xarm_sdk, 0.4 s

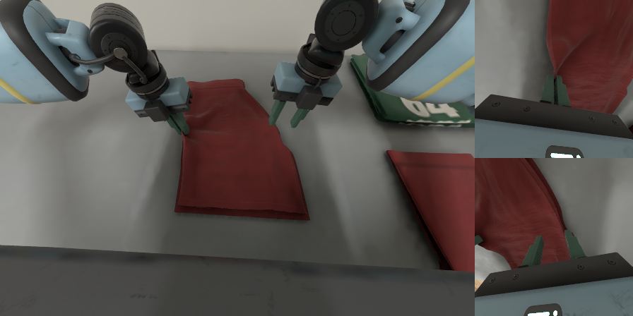R 519 -88 84, 2 18 -98, 9 -98 -18, 43. L 508 152 54, 6 -18 -98, 3 -98 18, 4. Base. Head 3 57. Camera 215 3 390, 54 3 -84, 5 -100 0
right.set_servo_cartesian([518.9, -87.5, 84.3, -169.8, -2.1, 4.9])
right.set_gripper_position(330)
left.set_servo_cartesian([508.2, 152.2, 54.5, 169.5, -2.8, 2.3])
left.set_gripper_position(28)
base.move(0.0, 0.0, 0.0)
head.move(2.9, 57.3)

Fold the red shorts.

right.set_servo_cartesian([516.2, -86.4, 74.8, -171.2, -0.5, 6.0])
right.set_gripper_position(368)
left.set_servo_cartesian([509.2, 161.4, 27.9, 170.7, -0.8, 0.8])
left.set_gripper_position(0)
base.move(0.0, -0.1, 0.0)
